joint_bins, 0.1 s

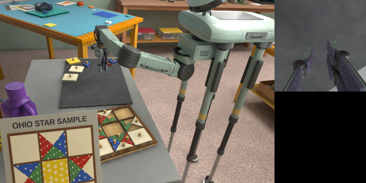R joints -18 109 86 99 70 91 -34, 644 -276 96, 0 1 -100, -74 -67 0, 24. Torso joints 572. Base. Camera 798 1024 750, -25 -81 -53, -96 25 7

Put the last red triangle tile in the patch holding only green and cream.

139 128 130 123 129 127 125 51 128 128 128 128
